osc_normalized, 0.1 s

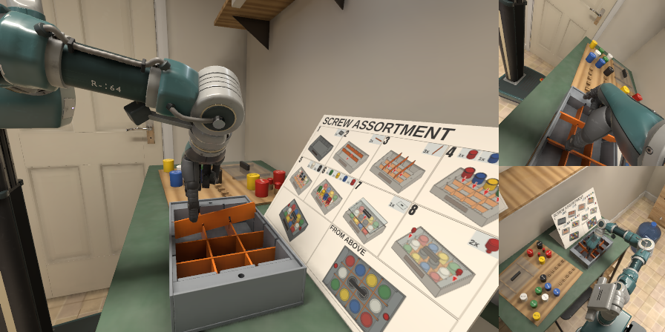R 369 -443 978, -8 4 -100, 13 99 3, 65, tips 15 -9 124, 15 100 125, 6 43 74, -10 40 66, -21 39 60. Base. Camera 284 -881 1162, 42 88 -25, 91 -42 3

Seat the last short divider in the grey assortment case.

[0.003, -0.002, 0.001, 0.000, 0.008, -0.004, -0.36, 0.000, 0.000, 0.000, 0.000, 0.000, 0.000, 0.000, 0.000, 0.000, 0.000, 0.000, 0.000, 0.000, 0.000, 0.000, 0.000, 0.000, 0.000]
